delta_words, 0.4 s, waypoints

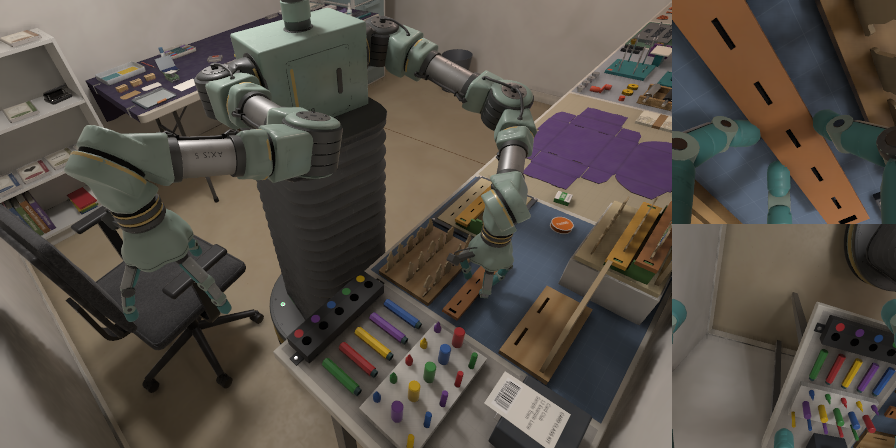R -282 473 379, 0 100 0, 85 0 53, 142, tips 0 -82 147, 71 41 147, -71 41 147. L 275 746 566, -2 100 2, -72 -2 70, 40, tips 0 32 147, 19 -17 144, -20 -17 145. Base. Camera 781, -6 68 73, 100 9 0

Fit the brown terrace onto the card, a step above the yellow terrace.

R right 0 L right 29 up 65 away 61 close 15t500487496i496508498m504508498 B500500500
